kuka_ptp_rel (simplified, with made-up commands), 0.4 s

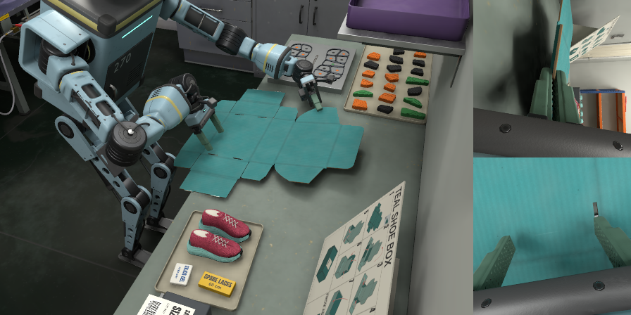R joints 86 25 -89 121 34 -93 89, 430 -52 828, 46 3 -89, 7 -100 0, 91. L joints 72 24 -39 41 131 -51 -27, 719 201 856, 56 -81 -16, -21 -32 92, 3. Torso joints 427. Base. Camera 999 -1089 1751, -32 69 -65, 91 40 -3

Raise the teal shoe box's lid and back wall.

R: PTP_REL {A1 2.06, A2 -0.75, A3 -2.51, A4 -6.19, A5 -11.10, A6 6.08, A7 -0.39}
L: PTP_REL {A1 -0.04, A2 0.11, A3 -0.04, A4 0.32, A5 -0.04, A6 0.14, A7 0.17}
L: GRIP(5.2)
